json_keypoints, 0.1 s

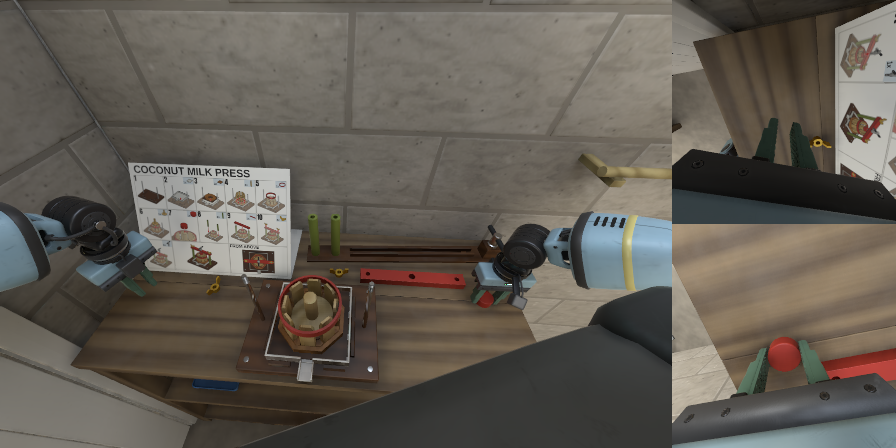R 358 -482 17, 0 0 -100, 33 94 0, 41. L 563 308 109, 0 1 -100, 73 -68 -1, 18. Base. Head -16 45. Camera 145 -22 617, 68 -19 -71, -27 -96 0
{"right": {"points": [357.7, -481.8, 137.3, 347.8, -510.3, 17.2, 368.2, -452.8, 17.4]}, "left": {"points": [563.1, 306.9, 229.4, 577.1, 294.9, 109.2, 548.9, 321.0, 109.5]}, "base": [0.0, 0.0, 0.000], "head": [-0.278, 0.784]}

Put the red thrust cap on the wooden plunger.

{"right": {"points": [360.1, -475.6, 161.1, 352.1, -499.5, 41.0, 369.1, -451.4, 41.2]}, "left": {"points": [563.1, 307.0, 229.6, 577.0, 294.9, 109.4, 548.8, 321.0, 109.7]}}
